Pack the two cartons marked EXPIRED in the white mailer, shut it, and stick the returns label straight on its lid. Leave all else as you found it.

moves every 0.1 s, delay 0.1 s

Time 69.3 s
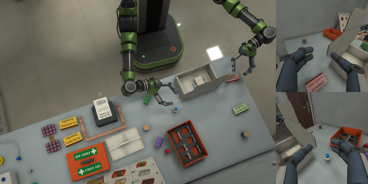C575 R551818330586531458456500410049t500466646i512532646m488533647e495790423 L645818366466531411406500535045t500532645i512469646m488470647e625799476

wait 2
R511500502499500499500t500505500i500495500m500495500 L493499495499501501500t500499500m500501500
R522500503499500498500 L486499488498502501500t500496499i500503500m500504499
R530500505498500498500t500505500m500495500 L479499484497502501500t500497500m500504500
R530499507499500498500t500504499m500497499 L476500485497501501500i500501500m500502500
R528499509499500498500t500501500i500500501m500499500 L474499488t500495499i500503499m500504499
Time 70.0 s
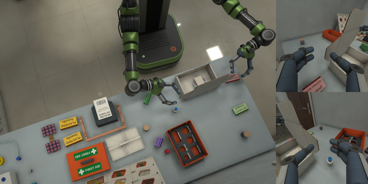C575 R558818330586529458456500410040t500471646i512528646m488528647e497790423 L641818363465529411407500537040t500529645i512471646m488472646e625799475

R526499511499500498500t500501500i500499500m500499500 L474499490498500501500t500499500i500501500m500501500
R520499509 L479499493t500497500i500503500m500503500
R514499507 L486500496t500501501i500499501m500500501
L493499498t500497500i500502500m500503500
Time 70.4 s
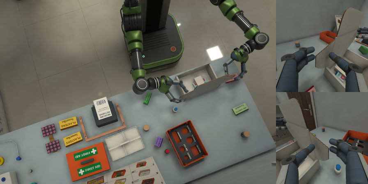C575 R567818333587527458456500410037t500472646i512527647m488527647e500792426 L632818358464526410407500537036t500527645i512473646m488474646e622800474

R503499502 L497499500t500501500i500500501m500499500
Lt500501500m500498500
hold
hold
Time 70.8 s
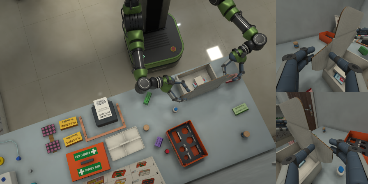C575 R569818333587526458456500410037t500473646i512527647m488527647e501792426 L631818358464526410407499537036t500527645i512473647m488474647e621800475

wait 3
L500499501
hold
hold
Rt500505500i500495500m500495500 L500499501t500496500i500506499m500505500
hold
Rt500505500i500495500m500495500 Lt500496500i500506500m500505500
Rt500505500i500495500m500495500 Lt500496500i500505500m500505500
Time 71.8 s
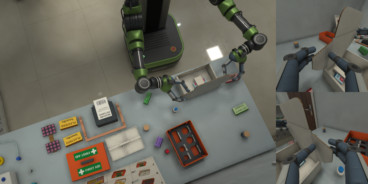C575 R569818333587526458456500410030t500476646i512523647m488524647e501792426 L631818358464526410407499537030t500525645i512477646m488477647e621800474

Rt500505500i500495500m500495500 Lt500496500i500504500m500505500
Rt500505500i500495500m500495500 Lt500496500i500505500m500505500
Rt500505500i500495500m500495500 Lt500496500i500505500m500505500
Rt500505500i500495500m500495500 Lt500496500i500505500m500505500
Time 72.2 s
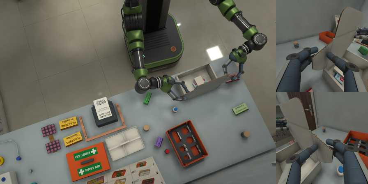C575 R569818333587526458456500410019t500482646i512518647m488518647e501792426 L631818358464526410407499537020t500520645i512482646m488482647e621800474

Rt500505500i500495500m500495500 Lt500496500i500505500m500505500
Rt500500499i500495500m500499500 Lt500496500i500505500m500505500
Ri500495500 Lt500496500i500505500m500505500
Ri500495500m500501499 Lt500501500i500505500m500500499
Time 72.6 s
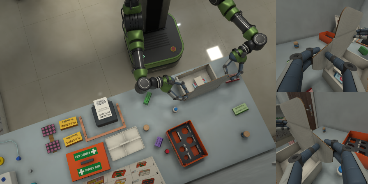C575 R569818334587526458456500410011t500485646i512512647m488515647e501792426 L631818358464526410407499537011t500515645i512488647m488487647e621800474

Ri500495500 Li500505500m500500499
Rt500499501i500495500 Lt500499500i500501500m500502499
Rt500501500i500499499m500497500 Lt500495499i500502499m500505499
Rt500505498i500497498m500495499 Lt500491497i500504498m500508498
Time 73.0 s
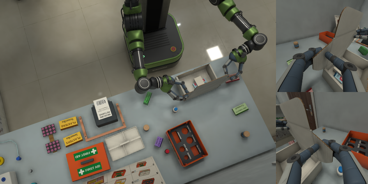C575 R569818333587526458456500410010t500484645i512507647m488515646e501792426 L631818358464526410407499537008t500516645i512493647m488487647e621800474

Rt500505498i500498498 Lt500490496i500506497m500509497
Rt500503499i500498499
Rt500503499i500498499m500497499 Lm500508497
Rt500504499i500497499
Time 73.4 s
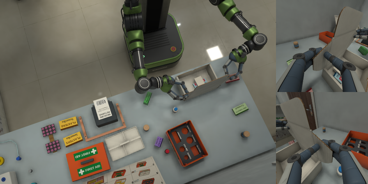C575 R569818334587526458456500410006t500486645i512506646m488513646e501792426 L631818358464526410407500537004t500513645i512494646m488490646e621800474

Rt500505499m500496499
Ri500496499
Rt500505498
Rt500506498i500496498m500496499
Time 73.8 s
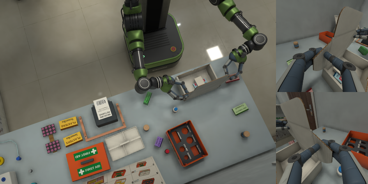C575 R569818334587526458456500410005t500486645i512506646m488512646e501792426 L631818358464526410407500537003t500513645i512495646m488490646e621800474

Ri500495498
Rt500506498m500495499
hold
Rt500507497m500495498
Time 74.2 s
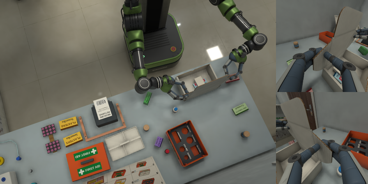C575 R569818334587526458456500410004t500486645i512505646m488511646e501792426 L631818358464526410407500537003t500513645i512495646m488490646e621800474

Ri500495498
Rt500508497
hold
hold
R500500505500507499500m500495498 L496500504499493500500
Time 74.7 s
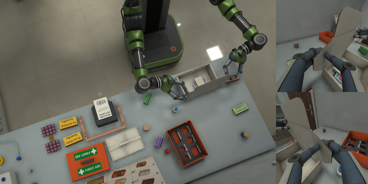C575 R569818334587526458456500410004t500487645i512505646m488511646e501792426 L631818358464526410407500537003t500513645i512495646m488490646e621800474

R500500510500513499500i500494498 L493500507499486499500
R500500515500518499500t500508497 L489500510500481499500
R501499517500519500500m500494498 L487500511500480500500
R504499518500520500500 L484500510500480500500
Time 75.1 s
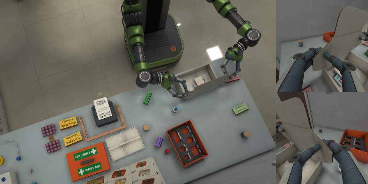C575 R569818336579526445443500418003t500488644i512505646m488512646e501797435 L629818360479526406402501522003t500512644i512494646m488490646e616803482

R507500518500519499500 L482500509499481500500t500494498m500509497
R510500519500518499500t500505498i500492496m500492497 L480500507499482500500
R513500518500516499500t500503499i500491496m500491497 L478500505499484501500t500497499i500507497m500510496
R516500516500516500500t500502500 L477500502500485501500i500508497
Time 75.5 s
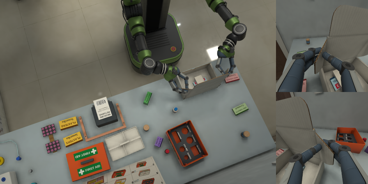C575 R570818341565526428426500433001t500491643i512506647m488512646e500803452 L624818362501526403400501499000t500509643i512493646m488492646e607807494

R517500513500515500500 L478500498500485500500m500505498
R517500510500513500500 L481500496500487500500t500495498i500506498m500503499
R516500507499511499500i500490496m500495498 L483500495500489500500m500502499
R511500505t500503498i500492496m500499499 L488500496
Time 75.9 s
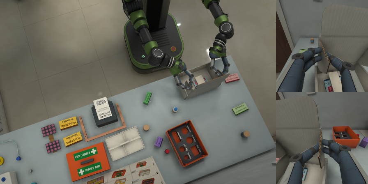C575 R575818345551526418415500447000t500490644i512507647m488507645e500806461 L619818362519526405402500481001t500511644i512491646m488494645e602807501

R506500503500503500500i500491497 Li500508497m500503499
R503500503i500490496
Rm500499500 L496501500500501500500
R503500503
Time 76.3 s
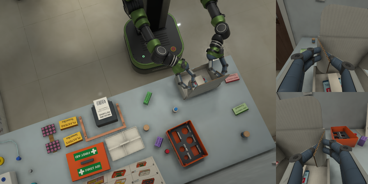C575 R576818345546526415412500452002t500490644i512509647m488508644e501806463 L617818361523525406403500476002t500510644i512489647m488492646e602807502

hold
R503500504 L496501502
R501502509500499500500 L495503507
R498505515500500500500 L493506513500503500500
R496507519t500503499 L492509517
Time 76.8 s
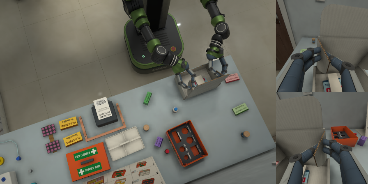C575 R576818345546525415412500452002t500490644i512510647m488508645e500806464 L617818362523525406403500476002t500510644i512489647m488492646e602807503

R496509520500500500500 L491511518500503500500
R496511519499499500500 L491513517500503500500
R495514517498498499500t500503499m500498499 L492514516499503500500
R495516516498497499500i500488495m500498499 L493517516499503499500
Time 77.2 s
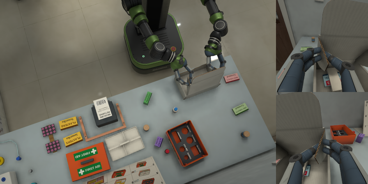C575 R574820351545524414412500453002t500489644i512510647m488507645e498807470 L615821368522524405403500478002t500510644i512490646m488493646e600807508

R494517515498497499500 L494518515498503499500
R494518514498496499500 L496519514498504499500
R494518513498496499500 L497518513497504500500
R494518512498495499500i500488496 L499519513497505500500t500496498i500512495m500502499
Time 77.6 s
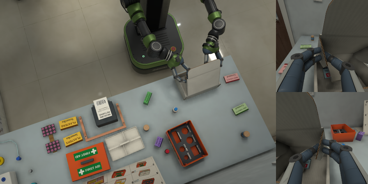C575 R571825356548520415413500451001t500489645i512509646m488506644e496807474 L614826373519520404402500480001t500510644i512490646m488493645e599807513

R494518511498495499500 L499519512498505500500i500512496
R494517509498495499500t500504498 L500518510499505499500
R495514507499496499500 L500515508500505499500i500509497
R497509504500497500500 L500510506
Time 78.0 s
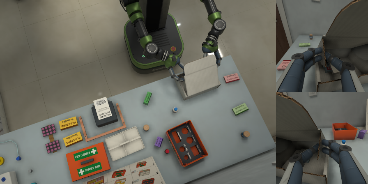C575 R569831360553517417415500447001t500488645i512507646m488506644e495807476 L614832377514517402401500485000t500511644i512493645m488494645e598807515

R499505503t500505498
hold
Ri500492497
hold
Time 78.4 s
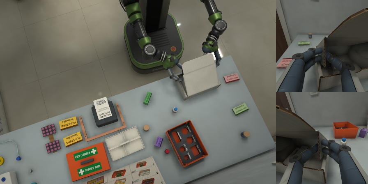C575 R568833360555517418417501445000t500488645i512505646m488506644e495807477 L614834378512517402401501488000t500511644i512494645m488494645e598807515

Rt500504499i500494498
Rt500501499i500498499 Lt500494498
Rt500499500i500501500m500501500 Li500507498
Rt500498500i500502500m500502500
Rt500496500i500503500m500504500 L499501500
Rt500495500i500503500m500504500
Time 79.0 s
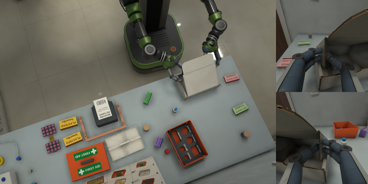C575 R568833361555517418417500445004t500487645i512509646m488508644e495807477 L614834378512517402401501488000t500511645i512494645m488494645e598807515

Rt500493500i500511500m500510501
Ri500512500m500509502
Ri500511500m500508502 Lt500493497i500507498m500503499
Ri500504500m500504501
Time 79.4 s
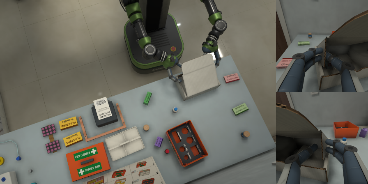C575 R568834361555517418417500444021t500480645i512519646m488517646e495807477 L614834378512517402401501488000t500511645i512494645m488494645e598807515

Ri500499500
hold
R499498502
R496494512
R491488524501500501500
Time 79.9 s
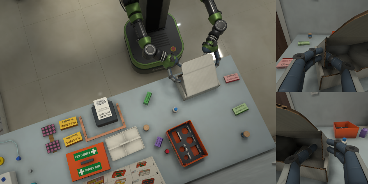C575 R568833361555517418417500444023t500479645i512520646m488520646e495807477 L614834378512517402401501488000t500511645i512495645m488494645e598807515

R488483537504499503500
R488477543508497506500
R489474548512496509500
R490471549515496511500
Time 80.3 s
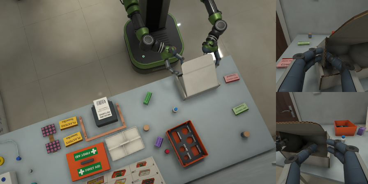C575 R564827374555525421418500443023t500479645i512520646m488520646e491807487 L614834378512517402401501488000t500511645i512495645m488494645e598807515

R497470545518496511500
R507469536520497509500
R521470521521499506500
R533471509522501503500
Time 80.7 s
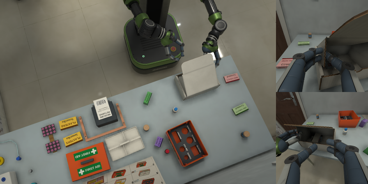C575 R564817389554548431420503440023t500479645i512520646m488520646e487805495 L614834378512517402401501488000t500511645i512495645m488494645e598807515

R539472500521502501500
R539474497520503500500
R532480497516502500500
R522486498511502500500
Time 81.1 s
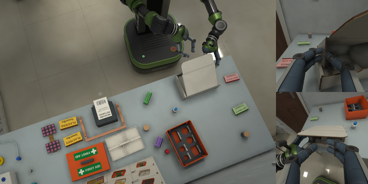C575 R577808389551565444419517444023t500479645i512520646m488520646e492807481 L614834378512517402401501488000t500511645i512495645m488494645e598807515

R511492500506501499500
hold
hold
hold
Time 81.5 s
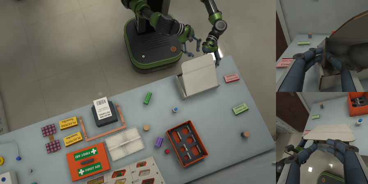C575 R582806389551569449418521447023t500479645i512520646m488520646e497807474 L614834378512517402401501488000t500511645i512495645m488494645e598807515

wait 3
R500500500
hold
R500500500 Lt500492496i500505498
hold
hold
R500503496501500501500t500504500i500496500m500495500
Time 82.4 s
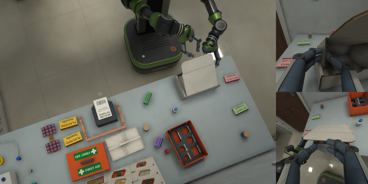C575 R582806389551569449418521447023t500479645i512520646m488520646e497807474 L614834378512517402401501488000t500511644i512495645m488494645e598807515

R501506491502501503500
R502508488502501503500i500496500
R502509489502501503500i500499500
R501511494500500502500t500505499i500496499m500496499
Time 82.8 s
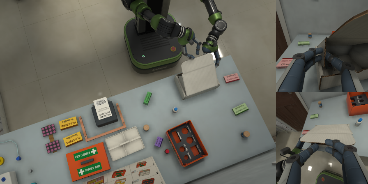C575 R582808385549571450417520448015t500483645i512516646m488515646e498807472 L614834378512517402401501488000t500511644i512495645m488494645e598807515

R499511498497498502500t500501500i500499500m500499500
R498511502496497501500t500504499i500497499m500497499
R498510502496497501500t500498501i500501501m500501501
R499507502
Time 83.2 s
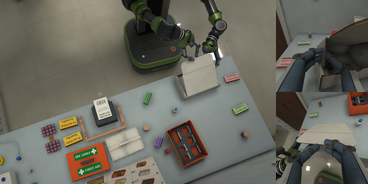C575 R582812385549571449418517445010t500486644i512514646m488513646e498807471 L614835378512517402401501488000t500511644i512495645m488494645e598807515

Rt500497502i500501501
Rt500497502m500501500
Rt500497502
Rt500496501
Rt500496501 Lt500494497i500504499m500502499
Lt500498499i500502500m500501500
Lt500501500i500499500m500499500
